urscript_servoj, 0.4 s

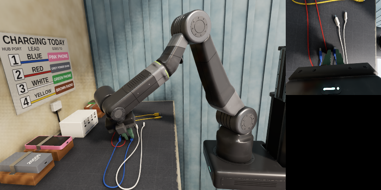R joints -29 39 82 -19 81 114, 515 101 20, -15 -45 -88, -96 -14 24, 15. Torso joints 333. Base. Camera 329 733 371, 17 -95 -26, -99 -16 -7
servoj([-0.5077, 0.6772, 1.4357, -0.3284, 1.4175, 1.9969])
rq_move(220)
set_torso([0.333])
set_base([0.000, 0.000, 0.0000])

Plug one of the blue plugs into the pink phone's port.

servoj([-0.5451, 0.5995, 1.5799, -0.3822, 1.2558, 2.1251])
set_base([0.000, 0.000, 0.0001])
